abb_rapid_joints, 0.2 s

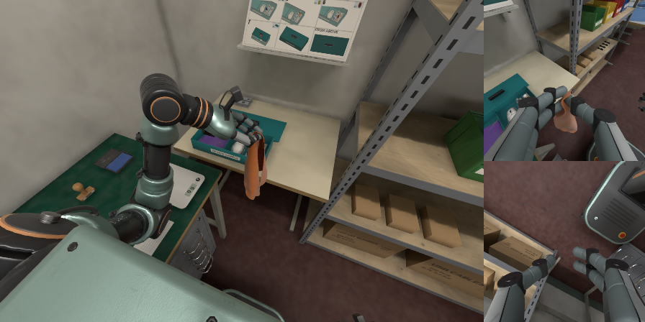R joints -45 4 135 -1 -80 -121, 220 -257 776, 18 -5 -98, -55 83 -14, 26, tips 0 -22 145, 12 21 147, -12 21 146. L joints 25 17 139 54 -106 81, 473 134 1161, 55 -57 -61, -76 -64 -8, 0, tips 0 7 146, 12 -4 148, -12 -4 147. Torso joints 733. Base. Head 22 50. Camera 122 29 1491, 60 24 -77, 37 -93 0
T_ROB_R: MoveAbsJ [-45.4,4.0,135.3,-0.6,-79.9,-120.8], vmax, fine, tool0;
T_ROB_R: g_MoveTo 25.8;
T_ROB_R: Set_thumb [0.0,-21.9,145.4];
T_ROB_R: Set_index [11.5,20.9,146.6];
T_ROB_R: Set_middle [-11.5,21.1,146.3];
T_ROB_L: MoveAbsJ [25.0,17.4,139.3,54.4,-106.4,80.9], vmax, fine, tool0;
T_ROB_L: g_MoveTo 0.0;
T_ROB_L: Set_thumb [0.0,6.7,146.1];
T_ROB_L: Set_index [11.5,-3.5,147.8];
T_ROB_L: Set_middle [-11.5,-3.8,147.1];
Set_torso [733.2];
Set_base [0.0,0.0,0.0];
Set_head [22.0,50.0];

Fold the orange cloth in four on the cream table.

T_ROB_R: MoveAbsJ [-45.3,3.9,135.3,-0.6,-80.0,-120.8], vmax, fine, tool0;
T_ROB_R: g_MoveTo 26.1;
T_ROB_R: Set_thumb [0.0,-22.2,145.4];
T_ROB_R: Set_index [11.5,21.6,146.7];
T_ROB_R: Set_middle [-11.5,21.3,146.5];
T_ROB_L: MoveAbsJ [25.0,17.3,139.2,54.3,-106.4,80.8], vmax, fine, tool0;
T_ROB_L: Set_thumb [0.0,-11.9,136.3];
T_ROB_L: Set_index [11.5,12.8,139.5];
T_ROB_L: Set_middle [-11.5,10.0,140.4];
Set_base [-0.4,0.0,0.0];
